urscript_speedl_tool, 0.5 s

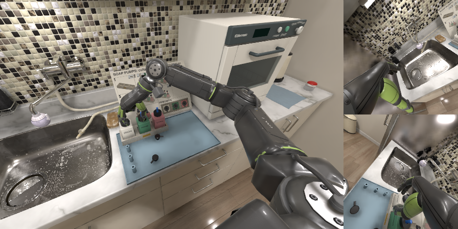R -146 375 394, -2 100 0, -96 -2 -26, 40, tips 15 19 124, 24 75 126, 6 75 125, -10 40 66, -21 39 59. L -531 137 19, 0 100 0, 47 0 -88, 96, tips 15 12 123, 21 -106 124, 4 -106 125, -13 -107 122, -28 -104 102. Base. Head -28 41. Camera 1406, 0 66 75, 100 0 0

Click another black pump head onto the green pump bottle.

speedl(in_tool([0.152, -0.104, 0.054, 0.02, 0.01, 0.61]), a=5) # right
rq_move(147) # right
set_thumb([0.000, 0.000, 0.000]) # right
set_index([0.000, 0.000, 0.000]) # right
set_middle([0.000, 0.000, 0.000]) # right
set_ring([0.000, 0.000, 0.000]) # right
set_little([0.000, 0.000, 0.000]) # right
speedl(in_tool([-0.001, 0.000, 0.000, 0.00, 0.00, 0.00]), a=5) # left
rq_move(0) # left
set_thumb([0.000, 0.000, 0.000]) # left
set_index([0.000, 0.000, 0.000]) # left
set_middle([0.000, 0.000, 0.000]) # left
set_ring([0.000, 0.000, 0.000]) # left
set_little([0.000, 0.000, 0.000]) # left
set_base([0.000, 0.000, 0.000])
set_head([0.00, 0.00])
